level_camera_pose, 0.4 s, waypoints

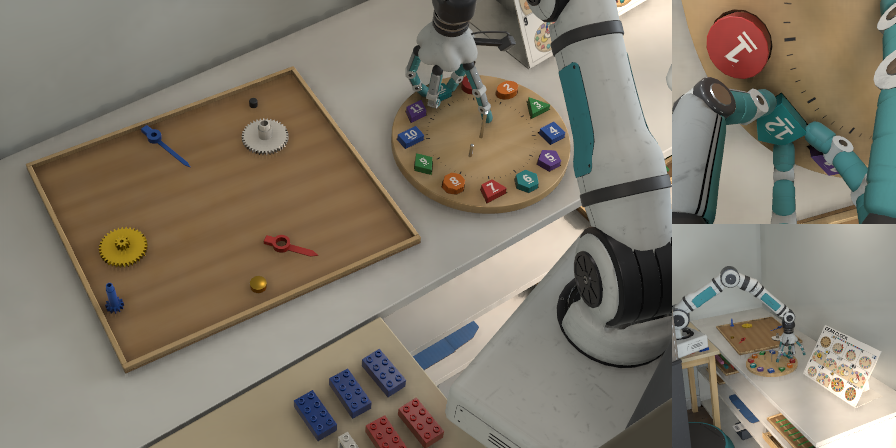R 201 1281 1290, -1 100 1, -84 -1 -55, 33, tips 0 -23 146, 94 -30 144, 15 20 146, -15 20 147, -89 -29 145. Base. Camera 1316, 1 79 61, 100 -2 0
R550820573499600501416499445033t500500500i500500500m500500500r500500500l500500500 B500500500

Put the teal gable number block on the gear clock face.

R550820573498600501416499446035t500499500m501501500r500501500
